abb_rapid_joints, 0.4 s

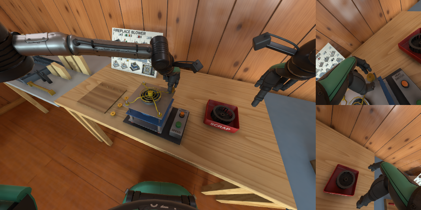R joints 110 82 -89 132 -116 95 -99, 438 -322 228, 0 0 -100, 82 -57 0, 96, tips 15 -12 123, 23 106 124, 6 106 126, -10 40 66, -22 39 60. L joints 113 27 -104 103 67 -60 66, 525 -31 166, 0 -1 -100, -93 36 -1, 33, tips 15 -23 124, 24 -71 125, 6 -71 125, -10 -40 66, -21 -39 60. Torso joints 234. Base. Head 4 41. Camera 142 6 482, 66 5 -75, 7 -100 -1
T_ROB_R: MoveAbsJ [110.2,82.1,-88.5,131.9,-116.4,94.6,-99.2], vmax, fine, tool0;
T_ROB_R: g_MoveTo 96.0;
T_ROB_R: Set_thumb [15.4,-12.3,123.0];
T_ROB_R: Set_index [23.4,106.0,124.1];
T_ROB_R: Set_middle [6.1,106.2,125.6];
T_ROB_R: Set_ring [-9.9,40.1,65.9];
T_ROB_R: Set_little [-21.5,38.7,59.8];
T_ROB_L: MoveAbsJ [112.5,26.6,-104.3,103.5,67.1,-59.8,65.7], vmax, fine, tool0;
T_ROB_L: g_MoveTo 32.9;
T_ROB_L: Set_thumb [15.0,-22.8,124.4];
T_ROB_L: Set_index [23.7,-70.6,125.2];
T_ROB_L: Set_middle [5.9,-70.8,125.4];
T_ROB_L: Set_ring [-9.7,-40.2,65.9];
T_ROB_L: Set_little [-21.3,-39.0,59.7];
Set_torso [233.5];
Set_base [0.0,0.0,0.0];
Set_head [4.0,41.1];

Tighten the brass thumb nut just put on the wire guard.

T_ROB_R: MoveAbsJ [110.1,82.1,-88.6,131.9,-116.5,94.6,-99.1], vmax, fine, tool0;
T_ROB_R: Set_thumb [15.5,-12.4,123.2];
T_ROB_R: Set_index [23.4,106.0,124.2];
T_ROB_R: Set_middle [6.0,106.7,125.5];
T_ROB_R: Set_ring [-9.9,40.0,65.9];
T_ROB_R: Set_little [-21.3,38.6,59.8];
T_ROB_L: MoveAbsJ [111.9,9.0,-103.2,90.3,69.6,-93.0,113.0], vmax, fine, tool0;
T_ROB_L: g_MoveTo 32.6;
T_ROB_L: Set_thumb [14.7,-23.2,124.4];
T_ROB_L: Set_middle [5.8,-71.5,125.7];
T_ROB_L: Set_ring [-9.8,-40.3,65.4];
T_ROB_L: Set_little [-21.1,-39.0,59.7];
Set_base [0.0,0.1,0.0];
